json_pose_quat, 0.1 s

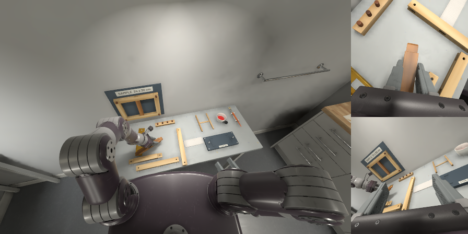R 225 -286 206, 92 38 -7, 32 -86 -41, 94. L 434 120 88, 29 -45 -84, -84 -54 -1, 29. Base. Camera 15 -5 938, 59 -3 -80, -6 -100 0
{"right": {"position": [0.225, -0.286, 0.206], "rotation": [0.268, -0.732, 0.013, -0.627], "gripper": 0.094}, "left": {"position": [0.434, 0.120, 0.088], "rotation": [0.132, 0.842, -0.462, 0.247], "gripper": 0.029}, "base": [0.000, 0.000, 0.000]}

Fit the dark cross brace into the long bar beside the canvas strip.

{"right": {"rotation": [0.268, -0.731, 0.013, -0.627]}, "left": {"position": [0.429, 0.082, 0.087], "rotation": [0.152, 0.798, -0.534, 0.234], "gripper": 0.000}}
